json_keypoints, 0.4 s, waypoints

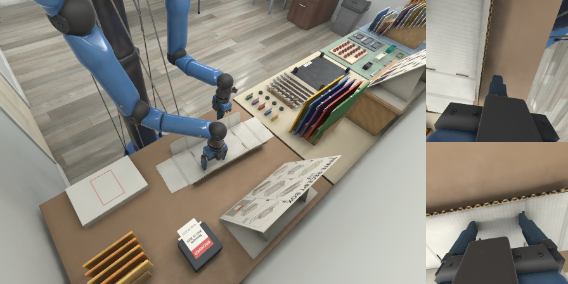R 465 -33 15, 1 0 -100, -33 -95 0, 93. L 345 178 52, 2 -3 -100, -95 31 -3, 0. Base. Camera 735 -501 914, -31 50 -81, 80 60 7
{"right": {"points": [463.6, -32.1, 134.8, 483.3, 21.0, 14.8, 446.3, -86.1, 14.8]}, "left": {"points": [342.3, 182.2, 171.6, 335.1, 181.5, 51.4, 354.1, 175.3, 52.0]}, "base": [0.0, 0.0, 0.000]}

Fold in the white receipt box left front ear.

{"right": {"points": [459.5, -31.7, 121.6, 477.1, 20.5, 0.8, 440.7, -87.4, 2.5]}, "left": {"points": [365.7, 252.7, 146.3, 356.1, 255.9, 26.2, 376.2, 249.4, 26.3]}, "base": [0.0, -0.1, 0.000]}
